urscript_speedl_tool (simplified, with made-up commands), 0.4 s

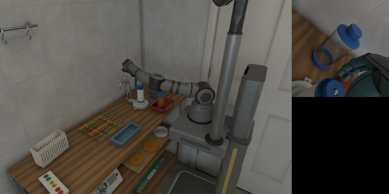R -55 615 1304, -1 100 -1, 78 1 62, 60, tips 12 3 105, 18 75 105, 3 76 106. Base. Camera 783, -1 48 88, 100 2 0

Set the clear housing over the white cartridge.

speedl(in_tool([0.007, 0.070, -0.118, 0.00, 0.00, -0.55]), a=5)
rq_move(46)
set_thumb([0.000, -0.006, 0.000])
set_index([0.000, 0.008, 0.000])
set_middle([0.000, 0.005, 0.000])
set_base([0.000, 0.000, 0.000])
